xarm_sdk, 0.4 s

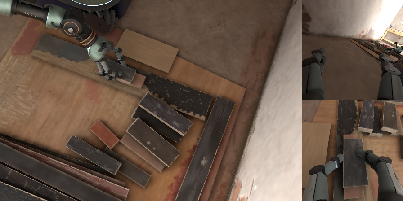R 322 -339 70, 68 -8 -73, 0 -99 12, 38, tips 0 -29 145, 12 17 144, -12 35 147. L 408 271 126, 59 -81 -7, -75 -57 32, 126, tips 0 75 145, 12 -74 147, -12 -74 147. Camera 584 -749 1085, -10 32 -94, 92 39 3
right.set_servo_cartesian([321.6, -339.2, 69.7, 171.0, -42.4, 6.1])
right.set_gripper_position(257)
right.move_thumb(0.0, -29.2, 145.4)
right.move_index(11.5, 17.3, 143.9)
right.move_middle(-11.5, 34.8, 147.0)
left.set_servo_cartesian([408.0, 270.9, 126.5, 101.6, -70.7, 25.0])
left.set_gripper_position(850)
left.move_thumb(0.0, 75.2, 145.4)
left.move_index(11.5, -74.1, 146.5)
left.move_middle(-11.5, -74.1, 146.5)

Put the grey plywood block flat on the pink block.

right.set_servo_cartesian([324.0, -334.4, 63.1, 169.1, -42.4, 8.2])
right.set_gripper_position(153)
right.move_thumb(0.0, -16.3, 142.4)
right.move_index(11.5, 16.8, 143.8)
right.move_middle(-11.5, 14.8, 142.0)
left.set_servo_cartesian([408.0, 270.9, 126.5, 101.9, -70.7, 24.7])
